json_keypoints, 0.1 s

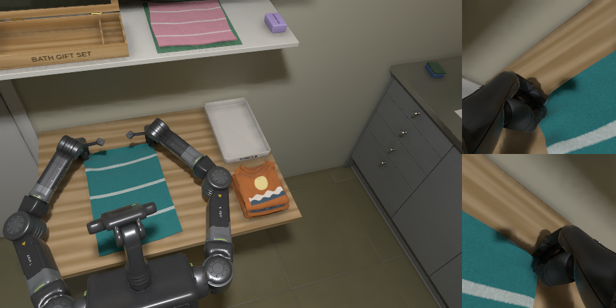R 778 -129 14, 0 5 -100, 100 0 0, 0, tips 17 46 120, 22 61 125, 4 58 124, -12 57 122, -28 59 109. L 766 135 14, 0 -5 -100, -100 -2 0, 0, tips 17 -47 120, 22 -60 125, 4 -56 124, -13 -55 122, -28 -57 109. Base. Camera -282 -35 1244, 58 -26 -77, -31 -95 9
{"right": {"points": [778.1, -134.7, 133.5, 768.2, -128.7, 13.6, 788.2, -128.8, 13.6], "thumb": [16.9, 46.1, 120.4], "index": [21.5, 61.1, 124.7], "middle": [4.0, 58.3, 123.9], "ring": [-12.3, 57.0, 121.6], "little": [-28.0, 59.1, 109.0]}, "left": {"points": [765.8, 141.5, 133.7, 756.2, 134.8, 13.9, 776.2, 135.2, 13.9], "thumb": [17.4, -46.5, 120.3], "index": [21.6, -60.3, 125.2], "middle": [3.9, -56.0, 123.8], "ring": [-12.9, -55.4, 121.6], "little": [-28.1, -57.0, 109.0]}, "base": [0.0, 0.0, 0.000]}

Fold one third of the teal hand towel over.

{"right": {"points": [776.5, -134.0, 128.2, 765.3, -128.3, 8.5, 785.3, -128.4, 8.2], "thumb": [18.7, 62.7, 112.1], "index": [20.4, 45.7, 119.5], "middle": [4.1, 52.7, 121.7], "ring": [-12.2, 55.4, 121.6], "little": [-27.9, 57.8, 109.0]}, "left": {"points": [764.5, 141.2, 128.5, 753.5, 134.7, 8.7, 773.5, 135.0, 8.6], "thumb": [18.4, -64.5, 111.3], "index": [19.6, -42.3, 118.2], "middle": [4.9, -50.0, 120.8], "ring": [-12.9, -53.4, 121.6], "little": [-27.1, -55.0, 109.0]}, "base": [0.0, 0.1, 0.000]}
